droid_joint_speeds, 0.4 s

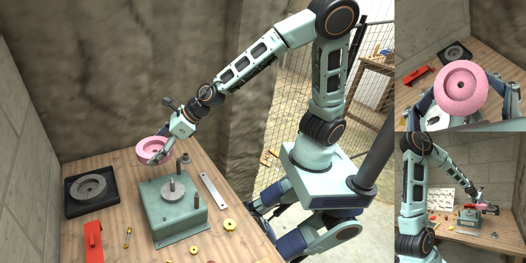R joints -28 12 -29 123 -124 -5 -50, 598 10 1003, 68 -1 -73, -2 -100 -1, 123. Torso joints 306. Base. Camera 474 648 1527, -3 -82 -58, -100 4 0

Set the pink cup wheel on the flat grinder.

[-1.36, 0.18, -1.29, 0.03, -0.43, -0.11, 0.90, 0.19, 0.000, 0.000, 0.000, 0.000]
